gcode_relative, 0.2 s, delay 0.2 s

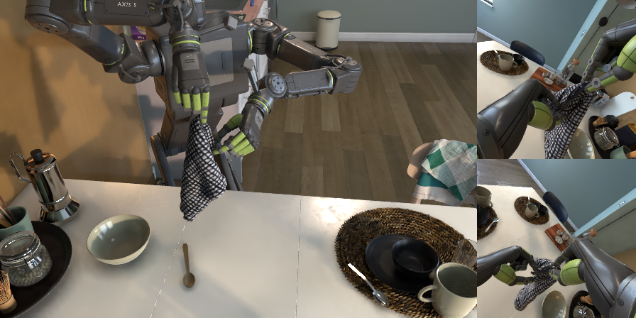R 469 -172 401, 1 -1 -100, 96 -27 1, 0, tips 16 38 125, 16 55 126, 6 45 63, -10 43 56, -22 42 51. L 469 -148 313, -12 -90 -42, -99 13 0, 6, tips 15 -31 124, 16 -62 125, 6 -44 75, -10 -40 66, -21 -39 60. Camera 1182 -425 814, -74 35 -58, 45 89 -4

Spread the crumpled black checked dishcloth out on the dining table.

T2 G91 G1 X0.0 Y0.0 Z0.0 A0.0 B0.0 C0.0 S6.6
